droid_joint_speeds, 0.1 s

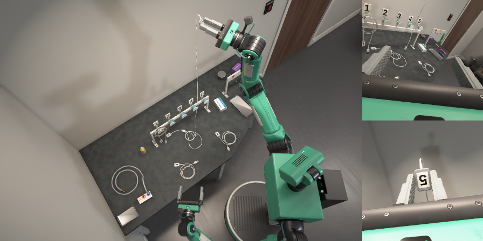R joints 144 32 -56 55 -147 76 17, 520 -450 1910, 90 -37 23, -38 -93 0, 27. L joints 43 17 -19 103 -76 74 -25, 571 16 1188, -7 -99 -7, -96 5 26, 110. Torso joints 662. Camera 524 325 2578, 8 -47 -88, -100 -6 -6

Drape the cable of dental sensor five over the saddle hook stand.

[-0.04, 0.22, 0.01, 0.30, 0.02, 0.17, 0.02, 0.79, 0.00, 0.00, 0.00, 0.00, 0.00, 0.00, 0.00, 0.00, 0.000]
